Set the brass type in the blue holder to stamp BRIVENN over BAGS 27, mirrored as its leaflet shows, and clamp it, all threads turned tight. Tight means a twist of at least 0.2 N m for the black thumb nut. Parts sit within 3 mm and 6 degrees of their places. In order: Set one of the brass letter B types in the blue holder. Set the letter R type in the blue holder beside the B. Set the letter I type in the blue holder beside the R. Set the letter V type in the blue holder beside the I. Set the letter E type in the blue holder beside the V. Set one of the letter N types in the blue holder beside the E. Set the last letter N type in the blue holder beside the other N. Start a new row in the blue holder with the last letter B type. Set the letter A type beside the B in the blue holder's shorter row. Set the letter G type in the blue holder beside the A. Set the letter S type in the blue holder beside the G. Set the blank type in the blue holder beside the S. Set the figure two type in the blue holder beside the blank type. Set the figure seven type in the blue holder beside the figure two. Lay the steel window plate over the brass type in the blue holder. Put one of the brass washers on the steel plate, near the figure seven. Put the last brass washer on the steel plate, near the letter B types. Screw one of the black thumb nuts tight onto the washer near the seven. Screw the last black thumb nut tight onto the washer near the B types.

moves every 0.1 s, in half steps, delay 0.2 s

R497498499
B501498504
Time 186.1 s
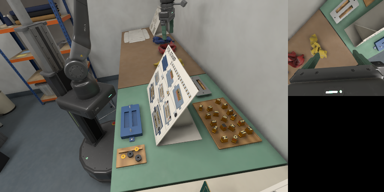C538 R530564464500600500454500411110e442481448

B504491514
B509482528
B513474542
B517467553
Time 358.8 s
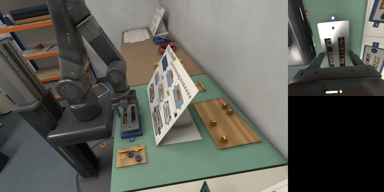C538 R467622371500600500600500509084e445475386

hold
R500504500
R500508500
R500510500
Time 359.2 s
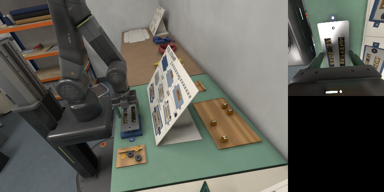C538 R467622371500600500600500509084e445475386

R500508500
R500508500
R500506500
R500504500
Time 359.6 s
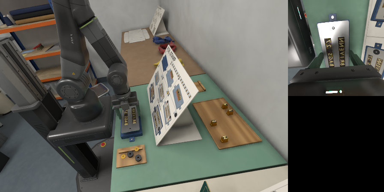C538 R467625370500600500600500509084e450477386

hold
hold
hold
R500504500
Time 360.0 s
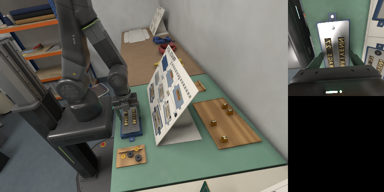C538 R467626370500600500600500509084e452478386

R500510500
R500512502
R500508502
R500502500
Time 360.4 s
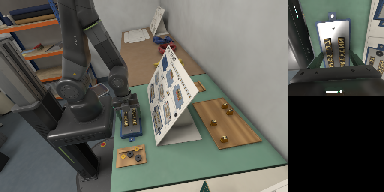C538 R467628370500600500600500509084e454479386

hold
R500500500
hold
R500502500500500500511
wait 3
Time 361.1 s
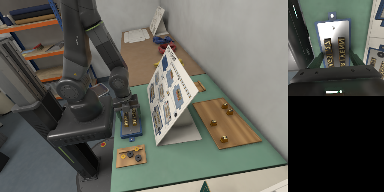C538 R467629371500600500600500509084e457480386

hold
R500502500500500500500
R498500500
R498486500
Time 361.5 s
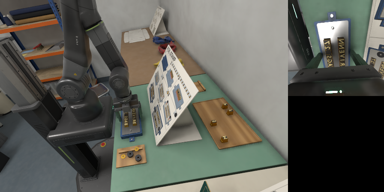C538 R468629370500600500600500509094e457480386

R498472500500502500500
R501464492500510500500
R503466480500520500460
R507480456500546500460
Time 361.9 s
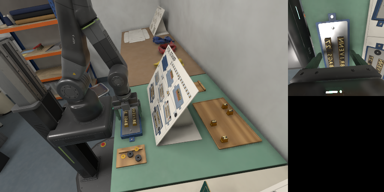C538 R467625370500600500600500508095e451477386

R513494435500572500460
R518500415500592500500
R521500403498604500500
R519500397498610502460
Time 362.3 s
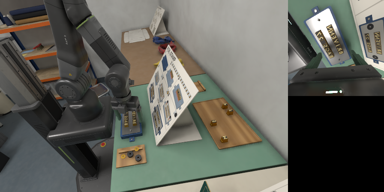C538 R470621357500600501591500458076e446476378

R519502399498608502468
R518508411498596500500
R515514429498578500500
R509516455498550500500
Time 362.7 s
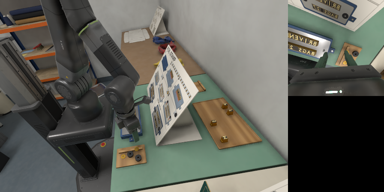C538 R474622338500600501542501409045e449478368

R504516478498526500500
R501510492
hold
hold
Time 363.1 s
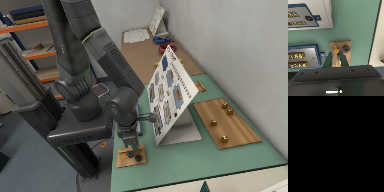C538 R476625329500600500509500400023e454482360

R498500502500500500500
hold
R500498502
R500498502
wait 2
R500506502
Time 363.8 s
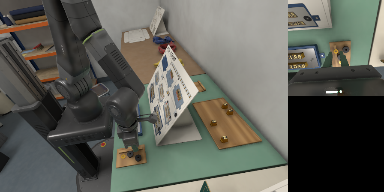C538 R476625329500600500509500400023e455482360

R500514502
R500520502
R500520502
R500516502
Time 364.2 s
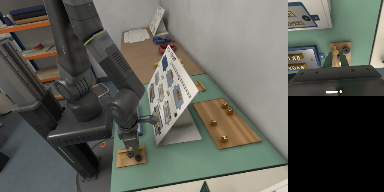C538 R476628329500600500510500400023e456483359

R498510502
hold
hold
R500498500500500500494
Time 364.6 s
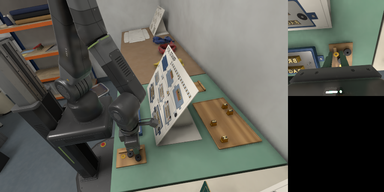C538 R476631329500600500510500400023e460485357

hold
hold
hold
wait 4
R498498502500500500494
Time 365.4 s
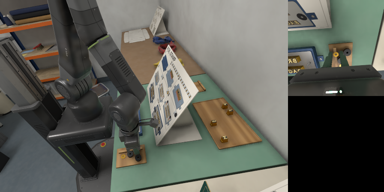C538 R476631329500600500510500400023e460485357

hold
hold
R500500502
hold
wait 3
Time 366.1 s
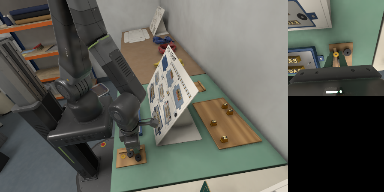C538 R476631329500600500510500400017e460485357

hold
R498498502
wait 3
R498484502
R498466504
R495454520
R493452542
R487468573
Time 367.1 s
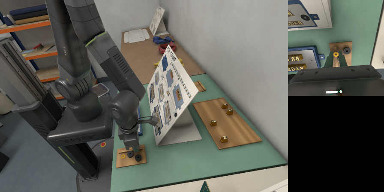C538 R476627329500600500510500400017e456483359

R481488601
R480498621500500500500
R477500631
R475500633
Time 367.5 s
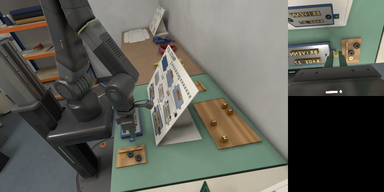C538 R473620344500600500509500400017e448477371

R475500633
R477504625
R480508611
R484510579
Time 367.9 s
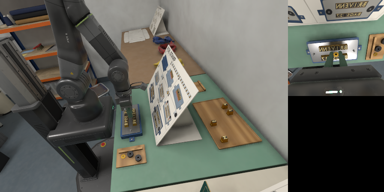C538 R468620372500600498509499400017e442474387

R491512549
R496508524
hold
hold
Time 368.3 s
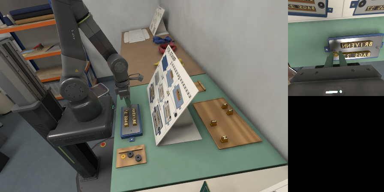C538 R465622390500600499509499400017e441475398

hold
hold
hold
R500500498
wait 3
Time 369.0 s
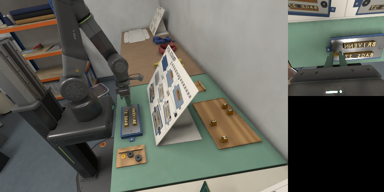C538 R465623391500600500509500400017e442475398

R500506498
R500512498
R502512500
R500510500
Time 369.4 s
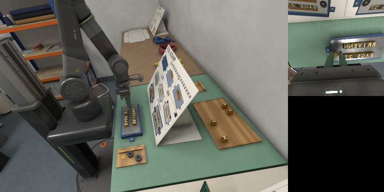C538 R465624391500600500509500400017e444476399

R500512500
R500514500
R500512500
R500508500
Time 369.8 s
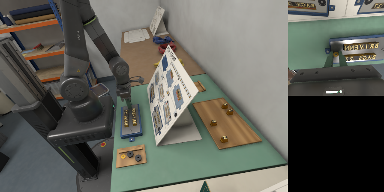C538 R465627391500600500509500400017e449478401

R498504498
R498502498
hold
hold
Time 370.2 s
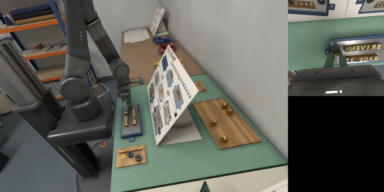C538 R465628391500600500510500400017e451479402

R498502500500500500510
R498502500500500500507
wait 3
R500502500
R500496500
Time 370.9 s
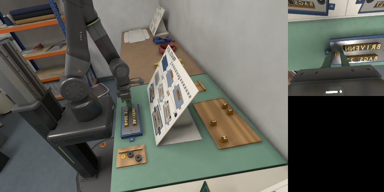C538 R465628391500600500509500400027e451479402

R500484500
R498472494500498500500
R497468484500492500500
R497476464500476500500
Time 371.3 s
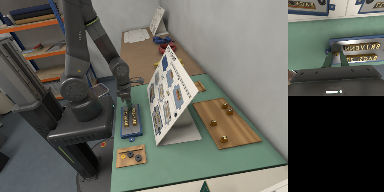C538 R465626391500600500509500400024e448477401

R496488436500458500500
R494496411500444500500
R491500395498434500500
R490500387498430500500
